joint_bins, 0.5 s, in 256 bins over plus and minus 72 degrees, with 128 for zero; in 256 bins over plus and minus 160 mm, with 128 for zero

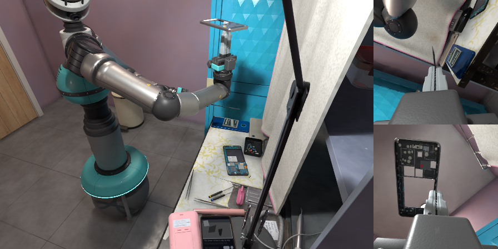R joints 57 52 -67 78 72 98 73, 447 -313 1101, 0 -1 100, 99 11 0, 1. L joints 36 8 -76 95 -34 -32 12, 436 -229 775, 69 -72 -8, -41 -30 -86, 1. Torso joints 75. Camera 19 -903 1246, 35 72 -60, 90 -44 -1

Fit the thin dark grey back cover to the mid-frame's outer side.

128 128 128 128 128 128 128 0 152 149 140 139 194 137 153 1 128
